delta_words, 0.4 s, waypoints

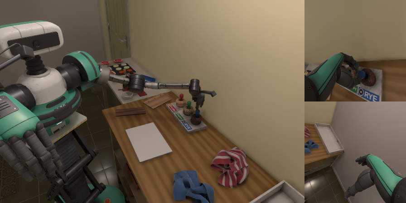R -232 304 267, 0 100 0, 85 0 -53, 96, tips 15 -12 123, 21 106 124, 4 106 125, -13 107 122, -28 104 102. L 293 690 988, 0 100 1, -50 1 -87, 30, tips 15 -24 124, 24 -69 125, 6 -69 125, -10 -41 62, -22 -40 56. Base. Camera 841, 0 55 83, 100 0 0

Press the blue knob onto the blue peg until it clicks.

R right 0 L right 0 close 12t500491500i499508500m500508500r500500504l500501504 B500500500
